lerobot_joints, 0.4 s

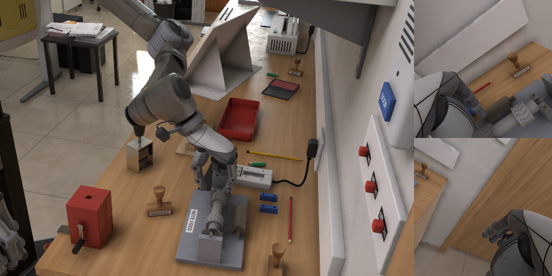R joints 7 47 4 131 41 -93 28, 524 -424 230, 0 0 -100, 100 0 0, 104, tips 9 -10 133, 25 112 135, 7 113 135, -11 113 131. L joints 56 20 -70 87 21 -88 93, 696 10 105, 1 -1 -100, -95 -31 -1, 20, tips 14 -25 134, 16 -76 135, 7 -47 80, -11 -44 71. Torso joints 889. Base. Camera 988 -706 690, -35 79 -51, 90 44 6
{"right_j1.pos": 6.7, "right_j2.pos": 46.6, "right_j3.pos": 4.3, "right_j4.pos": 131.3, "right_j5.pos": 40.5, "right_j6.pos": -93.0, "right_j7.pos": 27.8, "right_grip.pos": 100, "right_thumb_x.pos": 8.8, "right_thumb_y.pos": -10.0, "right_thumb_z.pos": 133.1, "right_index_x.pos": 24.9, "right_index_y.pos": 112.2, "right_index_z.pos": 134.9, "right_middle_x.pos": 6.5, "right_middle_y.pos": 112.7, "right_middle_z.pos": 135.3, "right_ring_x.pos": -11.4, "right_ring_y.pos": 113.1, "right_ring_z.pos": 131.3, "left_j1.pos": 55.8, "left_j2.pos": 20.4, "left_j3.pos": -69.6, "left_j4.pos": 86.8, "left_j5.pos": 21.2, "left_j6.pos": -87.7, "left_j7.pos": 93.4, "left_grip.pos": 19, "left_thumb_x.pos": 14.4, "left_thumb_y.pos": -25.4, "left_thumb_z.pos": 133.9, "left_index_x.pos": 16.1, "left_index_y.pos": -75.6, "left_index_z.pos": 135.4, "left_middle_x.pos": 6.7, "left_middle_y.pos": -46.8, "left_middle_z.pos": 80.1, "left_ring_x.pos": -10.8, "left_ring_y.pos": -43.6, "left_ring_z.pos": 71.3, "t1.pos": 888.6, "forward.pos": 0.0, "left.pos": 0.0, "turn_left.pos": 0.0}

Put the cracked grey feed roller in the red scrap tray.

{"right_j1.pos": 6.8, "right_j2.pos": 46.6, "right_j3.pos": 4.3, "right_j4.pos": 131.4, "right_j5.pos": 40.5, "right_j6.pos": -93.1, "right_j7.pos": 27.9, "right_grip.pos": 100, "right_thumb_x.pos": 8.8, "right_thumb_y.pos": -9.9, "right_thumb_z.pos": 133.1, "right_index_x.pos": 24.9, "right_index_y.pos": 112.2, "right_index_z.pos": 134.9, "right_middle_x.pos": 6.5, "right_middle_y.pos": 112.7, "right_middle_z.pos": 135.4, "right_ring_x.pos": -11.4, "right_ring_y.pos": 113.0, "right_ring_z.pos": 131.4, "left_j1.pos": 56.2, "left_j2.pos": 18.8, "left_j3.pos": -69.6, "left_j4.pos": 87.0, "left_j5.pos": 21.2, "left_j6.pos": -89.8, "left_j7.pos": 93.9, "left_grip.pos": 20, "left_thumb_x.pos": 14.1, "left_thumb_y.pos": -24.5, "left_thumb_z.pos": 134.0, "left_index_x.pos": 15.7, "left_index_y.pos": -76.5, "left_index_z.pos": 135.5, "left_middle_x.pos": 6.8, "left_middle_y.pos": -47.0, "left_middle_z.pos": 80.4, "left_ring_x.pos": -10.8, "left_ring_y.pos": -43.7, "left_ring_z.pos": 71.5, "t1.pos": 888.6, "forward.pos": 0.0, "left.pos": 0.1, "turn_left.pos": 0.0}
